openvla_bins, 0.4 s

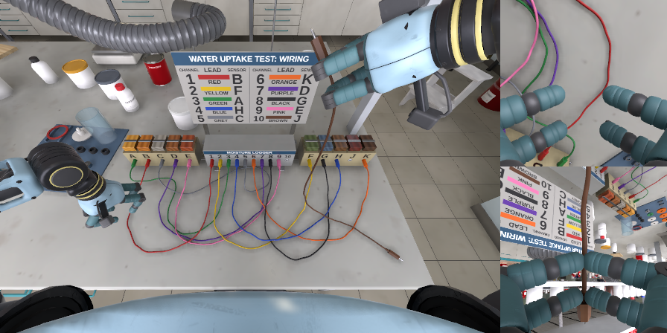R 108 -131 296, -52 -9 85, -73 57 -38, 0, tips 19 -6 109, 19 7 109, -19 8 109, -19 -8 109. L -337 122 535, 0 55 83, -82 47 -31, 28, tips 19 22 109, 19 -22 109, -19 -22 109, -19 22 109. Base. Head 0 56. Camera 643, 0 -56 -83

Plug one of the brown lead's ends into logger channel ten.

117 162 186 95 166 144 0 128 128 128 128 128 128 128 128 128 128 128 128 127 128 128 128 128 128 65 128 128 128 128 128 128 128 128 128 128 128 128 128 128 128 128 128
